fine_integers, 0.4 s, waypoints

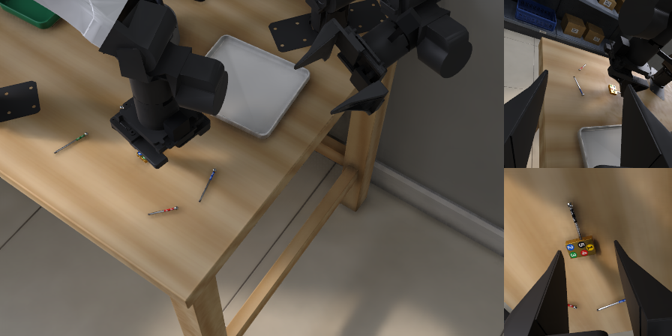R 212 -46 838, -1 -3 -100, -47 88 -3, 50. L 296 192 958, 32 -93 -17, -88 -36 31, 75. Camera 826 -34 1676, -51 12 -85, 28 96 -3
21205,-4584,83794,7566,-30306,486,4999,29636,19167,95844,16944,-8421,11328,7500

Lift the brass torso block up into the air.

22217,-4753,81257,8340,-30121,379,5000,29636,19169,95845,16944,-8421,11328,7500
